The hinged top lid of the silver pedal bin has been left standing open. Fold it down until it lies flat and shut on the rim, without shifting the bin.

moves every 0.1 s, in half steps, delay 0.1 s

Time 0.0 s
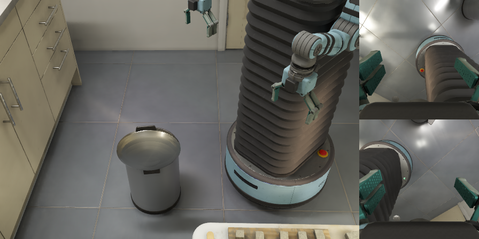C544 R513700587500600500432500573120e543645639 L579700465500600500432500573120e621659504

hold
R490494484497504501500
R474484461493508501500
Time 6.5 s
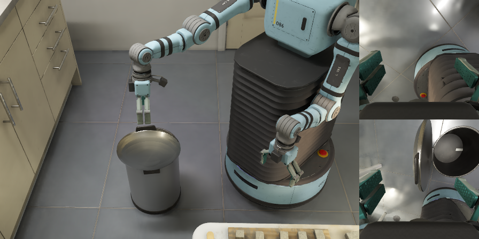C544 R460738504497598481492518598120e509682552 L578777465500600500432500573120e621735504

R500542500e500544500 L500544500e500544500
R500542500e500544500 L500542500e500544500
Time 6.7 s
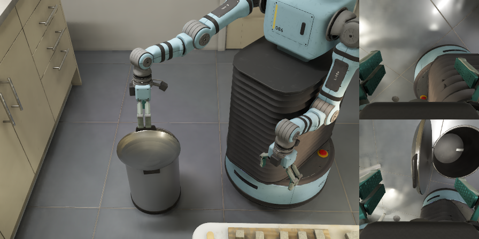C544 R460743504497598481492518598120e509687552 L578782465500600500432500573120e621740504

R502542501e500544500 L500542500e500544500
R500538500e500544500 L502538501e500542500
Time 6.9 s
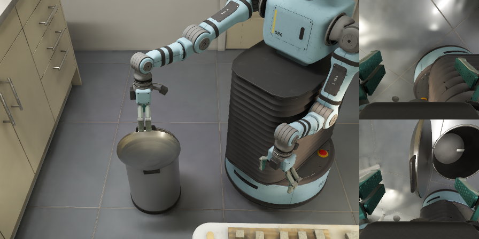C544 R460747504497598481492518598120e509692552 L578787465500600500432500573120e621745504

R500530500e500540500 L502530501e498540499
R500524500e500532500 L500524500e498532499
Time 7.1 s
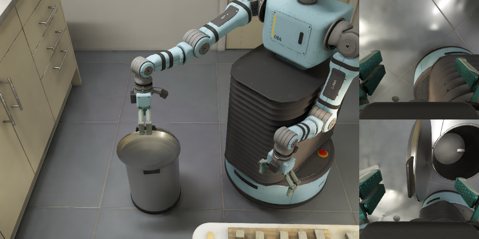C544 R460751504497598481492518598120e509696552 L579790465500600500432500573120e621749504

R500516500e500518500 L500516500e498518499
R500510500e500508500 L500510500e500508500
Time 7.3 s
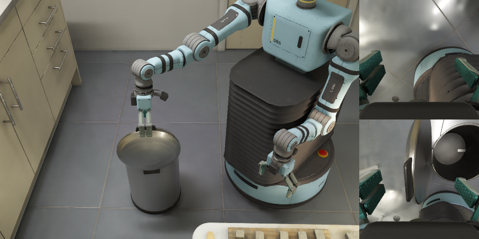C544 R460752503497598481492518598120e509698552 L579792465500600500432500573120e621751504

hold
hold
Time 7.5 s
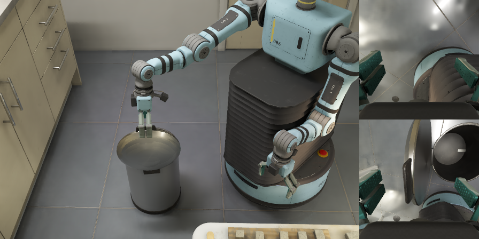C544 R460753503497598481492518598120e509699552 L579792465500600500432500573120e621752504

hold
R500506524498500499500
R500514551496500498500
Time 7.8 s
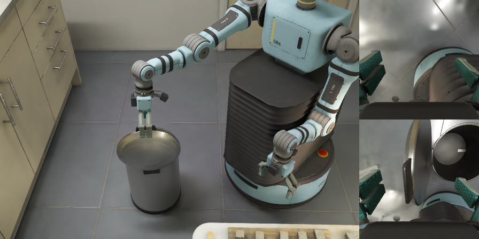C544 R460753504497598481492519598120e509702553 L579792465500600500432500573120e621752504

R499522568493498497500
R496530578494498495500
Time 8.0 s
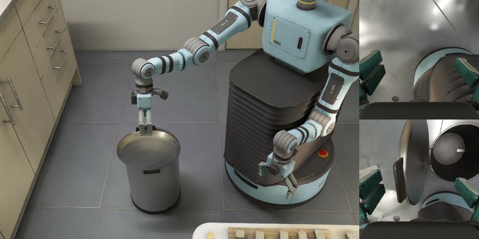C544 R460754510497598479492521597120e509711559 L579792465500600500432500573120e621752504

R493532585492498494500
R493536590491500496500
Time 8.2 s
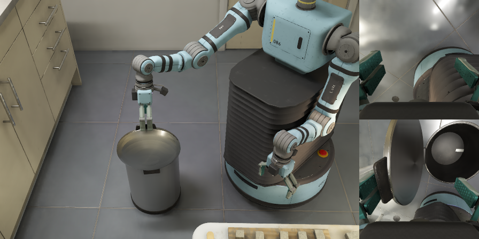C544 R459757518498597476491524597120e508718568 L579792465500600500432500573120e621752504

R492552591488500497500
R493572585489500495500
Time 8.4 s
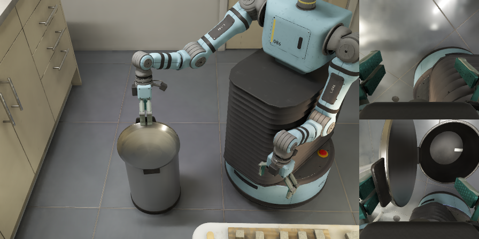C544 R458760528499596470491529595120e507724578 L579792465500600500432500573120e621752504

R493586581489500495500
R493590574486500496500
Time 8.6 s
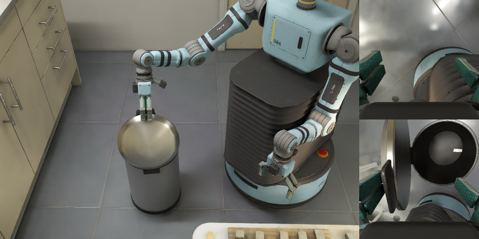C544 R458767537500594465491535593119e508728588 L579792465500600500432500573120e621752504

R495588566483500499500
R496590560482502500500
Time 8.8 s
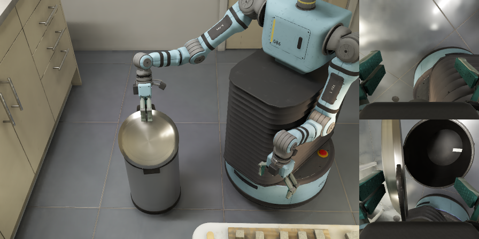C544 R457777544502592460492540591119e510730596 L579792465500600500432500573120e621752504

R496592551484502501500
R496586540486502502500
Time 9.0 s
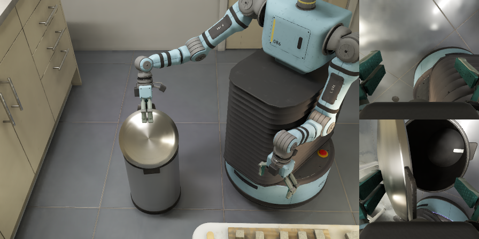C544 R457787550502589454492546588120e511731600 L579792465500600500432500573120e621752504

R496578531485504504500
R497564525488504506500 L500500500
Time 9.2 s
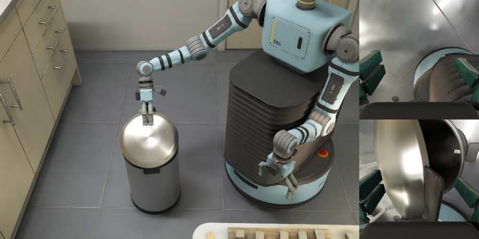C544 R456796553502586448492552585120e511731600 L579792465500600500432500573120e621752504

R499554517492504507500
R498542510494504508500
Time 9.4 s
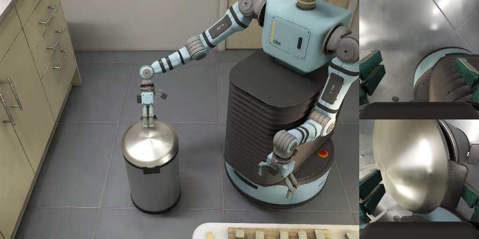C544 R456802556500583444493556583120e510731599 L579792465500600500432500573120e621752504

R497530505497506507500
R498522504499506506500
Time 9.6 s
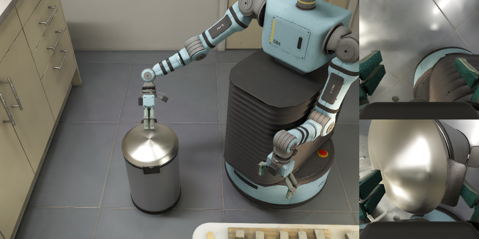C544 R456806557497581442492558581120e510731599 L578792465500600500432500573120e621752504

R499516502499504506500
R499512502500502504500
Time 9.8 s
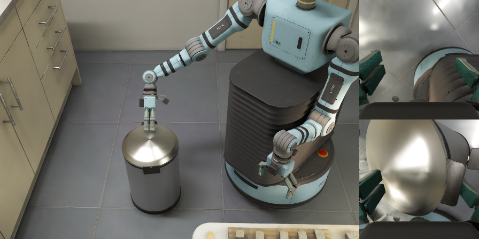C544 R456808557494581442493558581120e511732599 L578792465500600500432500573120e621752504

R499510502500502504500
R499510502502502505500
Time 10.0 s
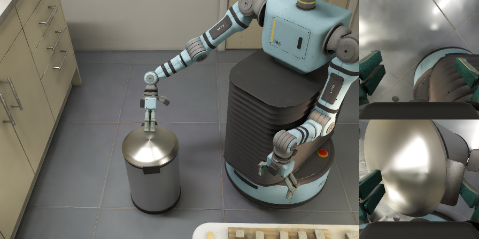C544 R456809557493581442492558581120e511732599 L578792465500600500432500573120e621752504

R499510502
R500510500501502503500
